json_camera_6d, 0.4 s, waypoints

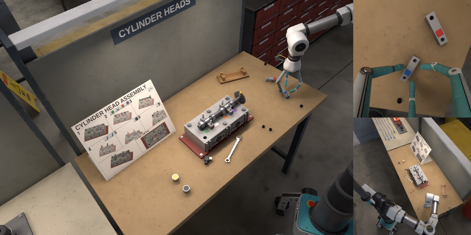R 594 -157 1495, 10 66 75, 94 -32 15, 45, tips 0 -29 199, 25 15 199, -25 14 199. Base. Camera 1952, -10 -66 -75
{"arm": {"position": [0.594, -0.157, 1.495], "rotation": [-0.333, -0.686, 0.647, 0.937, -0.316, 0.147], "gripper": 0.045, "thumb": [0.000, -0.029, 0.199], "index": [0.025, 0.015, 0.199], "middle": [-0.025, 0.014, 0.199]}, "base": [0.000, 0.000, 0.000]}

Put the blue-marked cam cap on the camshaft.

{"arm": {"position": [0.596, -0.144, 1.508], "rotation": [-0.333, -0.687, 0.646, 0.938, -0.315, 0.148], "gripper": 0.045, "thumb": [0.000, -0.028, 0.199], "index": [0.025, 0.015, 0.199], "middle": [-0.025, 0.015, 0.200]}, "base": [0.000, 0.000, 0.000]}
